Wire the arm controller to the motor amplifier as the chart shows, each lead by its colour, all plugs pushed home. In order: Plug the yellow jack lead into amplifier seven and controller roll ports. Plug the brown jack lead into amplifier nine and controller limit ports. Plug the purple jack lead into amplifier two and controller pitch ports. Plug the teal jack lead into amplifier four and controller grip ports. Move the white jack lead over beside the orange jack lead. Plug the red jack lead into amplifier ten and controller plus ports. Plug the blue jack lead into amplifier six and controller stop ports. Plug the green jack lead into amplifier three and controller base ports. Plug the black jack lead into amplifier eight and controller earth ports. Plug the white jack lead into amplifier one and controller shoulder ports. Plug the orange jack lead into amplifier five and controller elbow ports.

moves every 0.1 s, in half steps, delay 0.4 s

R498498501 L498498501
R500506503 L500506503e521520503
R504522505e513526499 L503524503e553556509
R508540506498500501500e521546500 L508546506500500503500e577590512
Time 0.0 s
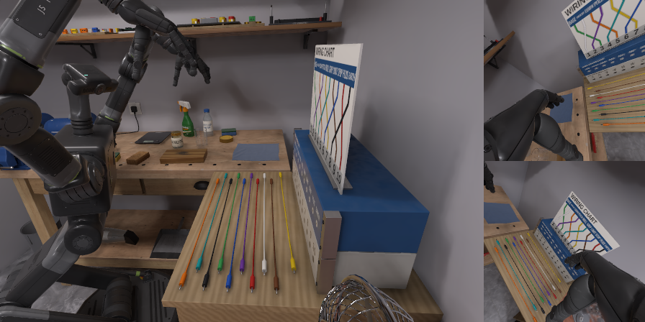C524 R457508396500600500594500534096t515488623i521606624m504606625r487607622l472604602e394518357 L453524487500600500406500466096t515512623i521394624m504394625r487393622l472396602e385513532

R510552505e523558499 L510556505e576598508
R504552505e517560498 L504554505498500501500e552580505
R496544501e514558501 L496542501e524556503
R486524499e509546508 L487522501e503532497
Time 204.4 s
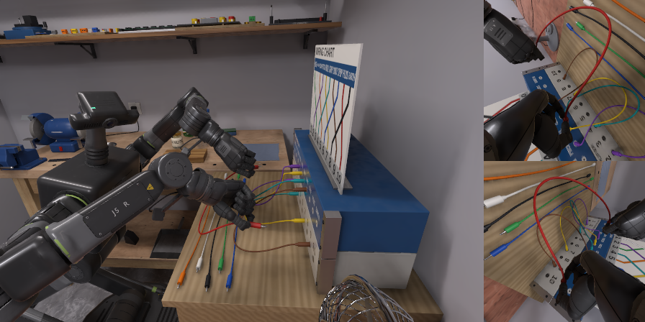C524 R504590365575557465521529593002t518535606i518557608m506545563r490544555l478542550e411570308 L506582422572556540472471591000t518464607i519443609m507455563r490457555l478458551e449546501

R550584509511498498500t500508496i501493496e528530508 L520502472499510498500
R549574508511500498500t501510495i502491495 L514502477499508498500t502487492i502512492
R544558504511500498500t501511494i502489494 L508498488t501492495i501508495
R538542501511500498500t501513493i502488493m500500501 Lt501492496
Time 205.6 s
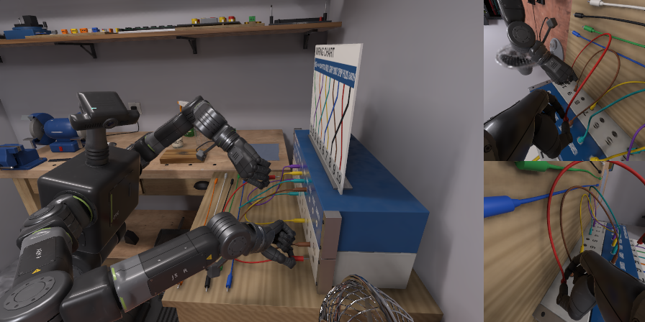C524 R528617367580558486506516599002t517534606i519557608m506545563r490544555l478542550e424584311 L516582407579556526490470595001t518465607i519443608m507455563r490457555l478458551e455552491

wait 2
R504498505
R510498505502498499500
R512498505i501494497 L498498504
R511498504t501506497
R508498503
R507496502
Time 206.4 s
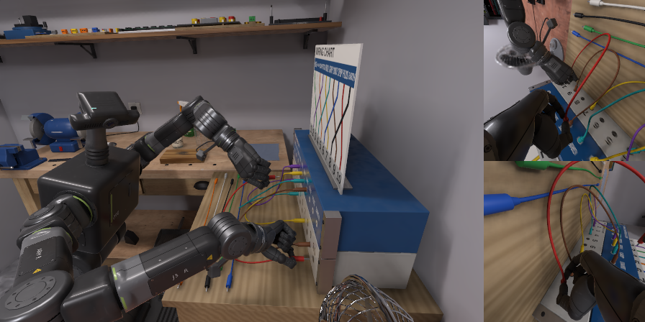C524 R529617367580558486506516599002t517534606i519557608m506545563r490544555l478542550e424584311 L516582407579556526490470595001t518465607i519443608m507455563r490457555l478458551e455552491

hold
hold
hold
R503498500i501495497
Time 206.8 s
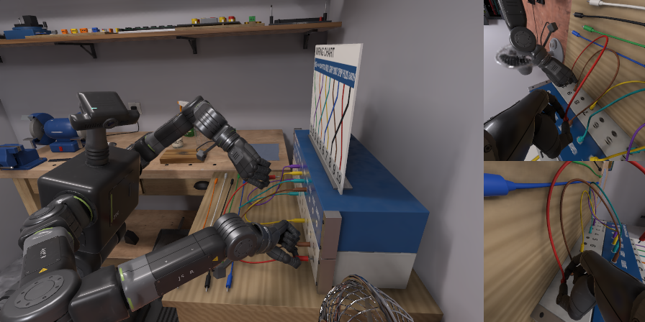C524 R531618367580558487505515599002t518534606i519557608m506545563r490544555l478542550e426585313 L516582407579556526490470595001t518465607i519443608m507455563r490457555l478458551e455552491

R506498500t501507497i501493496r500500501
Rt501508496i501492495
R501498502t501510495i501491495
Rt501511494i502490494
Rt501512494i502489494
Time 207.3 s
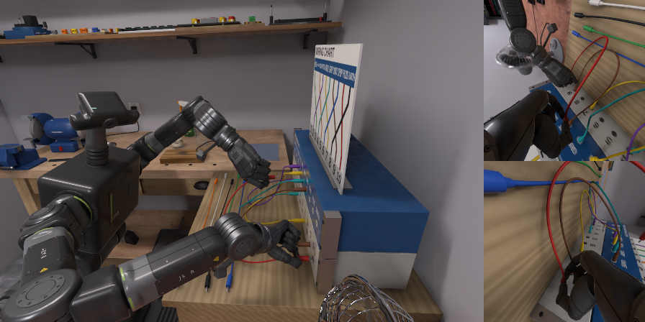C524 R532617367580558487505515599002t518534606i519557608m506545563r490544555l478542550e426585313 L516582407579556526490470595001t518465607i519443608m507455563r490457555l478458551e455552491

Rt501513493i502488493
R504498499t502519489i504483489
R509500498t502520488i503482487
R510500499t502521488i500480486
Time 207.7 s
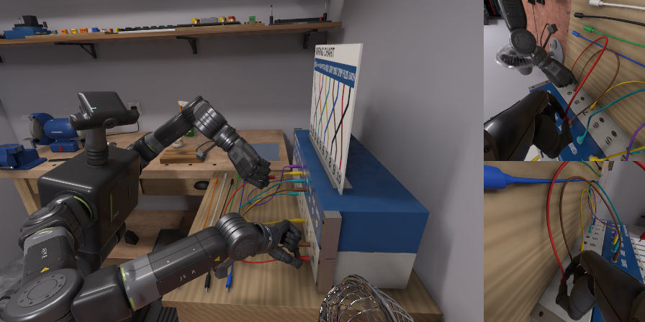C524 R532617367580558487505515599002t518534606i519557608m506545563r490543556l478542550e426585313 L516582407579556526490470595001t518465607i519443608m507455563r490457555l478458551e455552491

R508498501t503521487
Ri504480486
hold
hold
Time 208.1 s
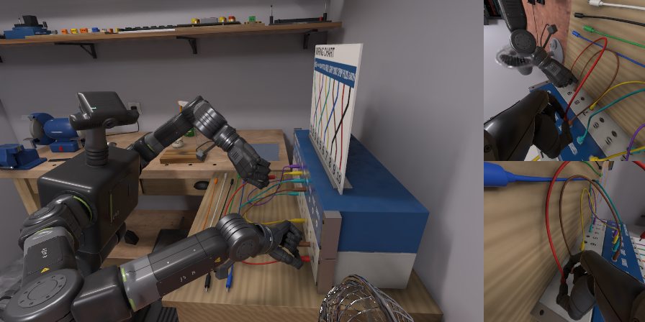C524 R533617367580558487505515599001t517535606i520557608m506545563r490543556l478542550e427586313 L516582407579556526490470595001t518465607i519443608m507455563r490457555l478458551e455552491

R509498498
R513498497
R511498498499502498500
hold
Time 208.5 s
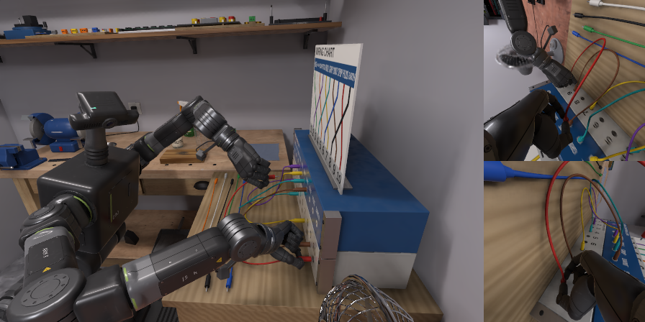C524 R533618367580558487505515599002t518535606i519557608m506545563r490543556l478542550e427586314 L516582407579556526490470595001t518465607i519443608m507455563r490457555l478458551e455552491

hold
hold
R511498498 Lt500492495
R514496498
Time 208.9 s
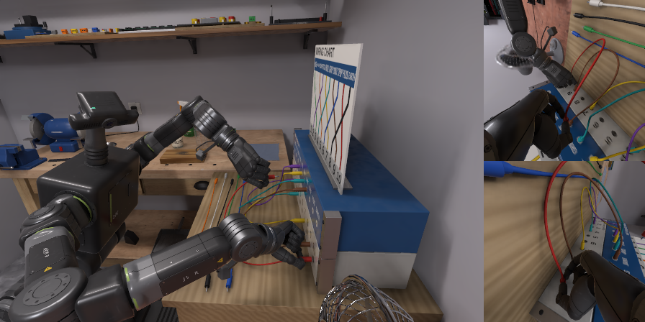C524 R534617367580558487505515599001t519535606i519556608m506545563r490543556l478542550e428586314 L515582407579555526490470595001t518465607i519443608m507455563r490457555l478458551e455552491

hold
hold
hold
hold
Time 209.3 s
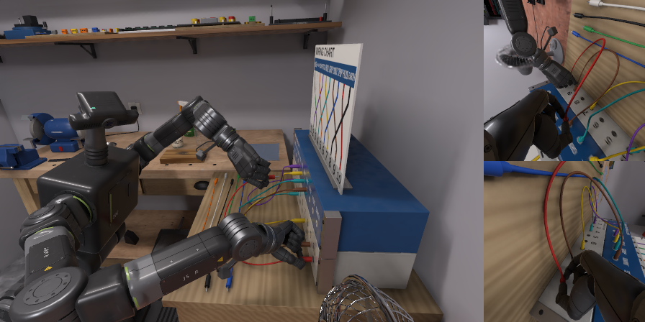C524 R534617367580558487505516599001t519535606i519556608m506545563r490543556l478542550e428586314 L515582407579556526490470595001t518465607i519443608m507455563r490457555l478458551e455552491

R510498496
R513496497
R512496495
hold
hold
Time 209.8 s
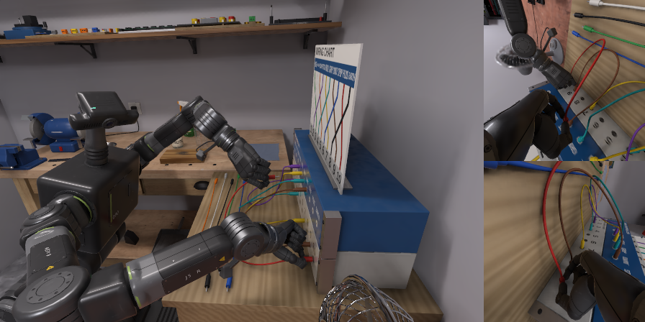C524 R535617367580558487505515599001t519535606i519556608m506545563r490543556l478542550e429586315 L516582407579556526490470595001t518465606i519443608m507455563r490457555l478458551e455552491

R503498497
R499496498e496494498
R494496500e496492498
R491494502
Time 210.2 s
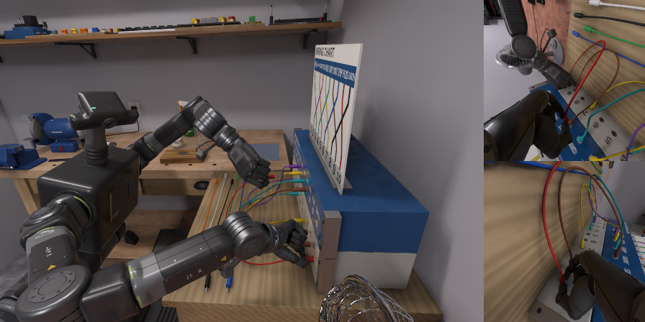C524 R535617367580558487505516599001t519535606i519556608m506545563r490543556l478542550e429586315 L516582407579556526490470595001t518465606i519443608m507455563r490457555l478458551e455552491

R491494502
hold
hold
Rt501516490i504484489
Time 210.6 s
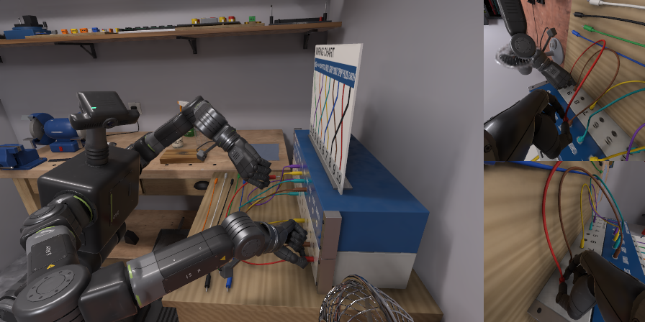C524 R535617367580558486505516599000t519535606i518556608m506545563r490543556l478542550e428585315 L516582407579556526490470595001t518465606i519443608m507455563r490457555l478458551e455552491

R491494502t500506497i501494497
Rt500499500i500501500
R491494502t501498500
Rt501497500i500502499
R494496502t500496500i499503500
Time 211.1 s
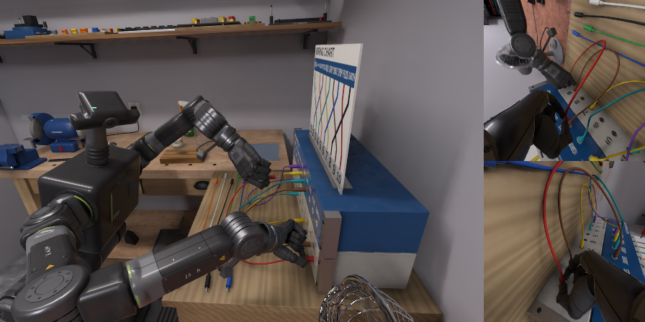C524 R535617366581558486506516599000t518536607i518557609m506545563r490543556l478542550e428585314 L516582407579556526490470595001t518465606i519443608m507455563r490457555l478458551e455552491

R494494502t500494501i499507499m500499502r500499501l500499501
R490490504t499493501i499508499m500499505r500500503l501497503
R477476504t499496500m500500506r500499504l500499504 L497498500
R463462503497502500500m500500506r500497505l501498504
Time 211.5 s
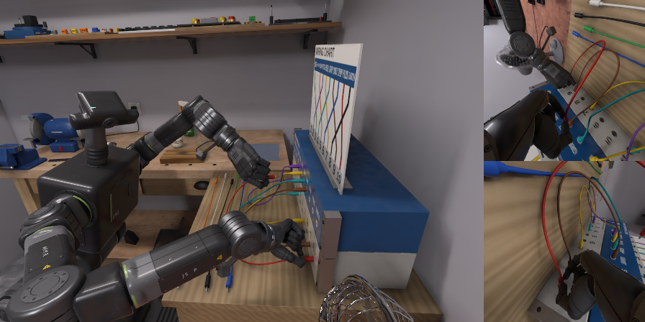C524 R534616366581558486506516599003t518534606i518558609m506545563r490543556l478542550e427584314 L516582407579556526490470595001t518465606i519443608m507455563r490457555l478458551e454552491

R448446498491506502500m500500506r500498506l500499505 L499498493500502500500
R439434494487510503500m500499505 L499498487500504500500
R434424488481512503500i500499500r500500502l500500503e462450490 L501500480500506500500e502506487
R432418485479514503500r500500502 L500500476500506500500e502504475
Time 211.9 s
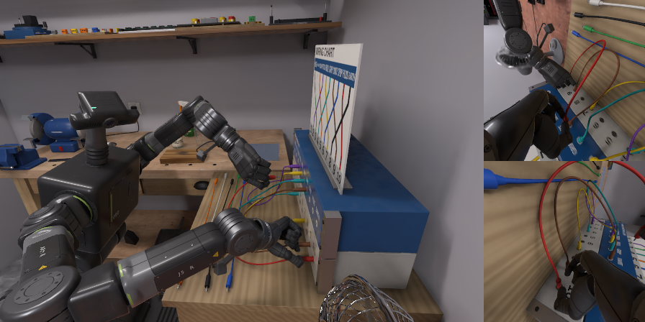C524 R531613367580558486506516599013t517528607i517566608m506544568r490542560l478540554e426584313 L516582407579556526490470595001t518465606i519443608m507455563r490457555l478458551e455552491

R428418481480518504500l501500501 L502500472500506500500
R428426478483522504500 L502502469500508500500
R428436469489526502500e458468491 L504500465500510500500
R427450462496532501500 L504502459498510501500
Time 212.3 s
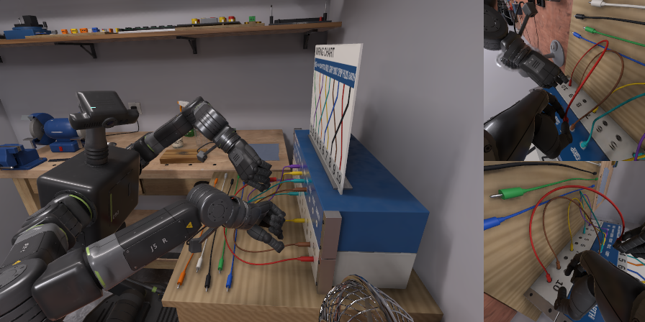C524 R519600364579557475512526596013t517528607i517566608m506543574r490541565l478539558e419576310 L516582403580556523493470595001t518465606i519443608m507455563r490457555l478458551e455553489

R428462454500536500500 L505502454498510501500
R428466451504538499500 L505502451500512500500
R430468450504538499500 L505504451500512500500
R432470453504538499500 L507504454497510500500
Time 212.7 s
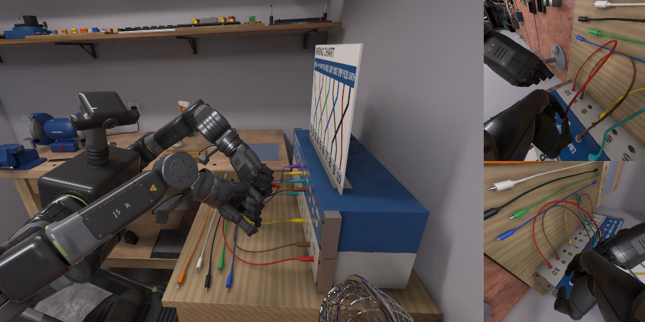C524 R505587358572554458526535590012t517528607i517566608m506543574r490541566l479539559e411569308 L517583396581556519498469595001t518465606i519443608m507455563r490457555l478458551e456554483

R443474462503532497500 L517508461494508500500
R455480473502524499500 L526512472489508499500
R475488487500514500500e496508495 L537520484483504502500e509530492
R489494496 L540522494480502501500
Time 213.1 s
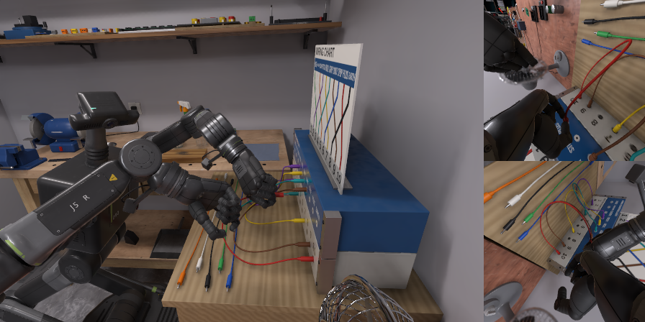C524 R491580346560555442548532581012t517528607i517566608m506543574r490541566l479539559e401569304 L519584386581557513506470595001t518465606i519443608m507455563r490457555l478458551e457558475

L534518500482500500500
R498496501500500500500 L523510502487500501500
L508502501
hold
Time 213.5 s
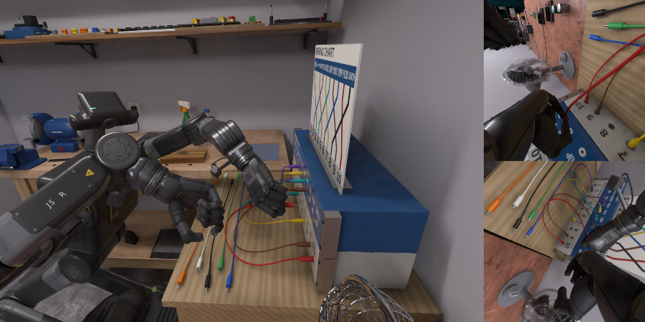C524 R483577341552556435560531574012t517528607i517566608m506543574r490541566l479539559e397570303 L525587380581558505510478597001t518465606i519443608m507455563r490457555l478458551e458563470

L496498501499502498500
hold
hold
hold
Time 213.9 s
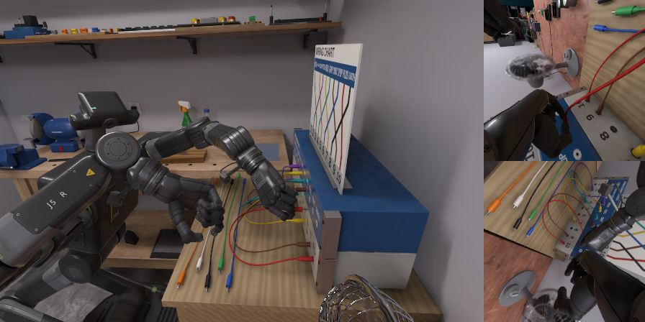C524 R483577341551556435560531574012t517528607i517566608m506543574r490541566l479539559e397570303 L529590379581559501510485598001t518465606i519443608m507455563r490457555l478458551e460567471

L505500503
L511502501
L514502501t500492496i501507496
L511498501
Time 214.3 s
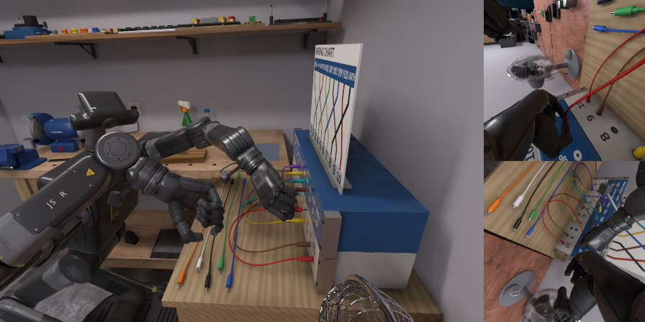C524 R483577341551556435560531574012t517528607i517566608m506543574r490541566l479539559e397570303 L529590379581558500511485598001t518465606i519443608m507455563r490457555l478458551e460567471

L507496502t500493496
L504496502
L503496503
hold
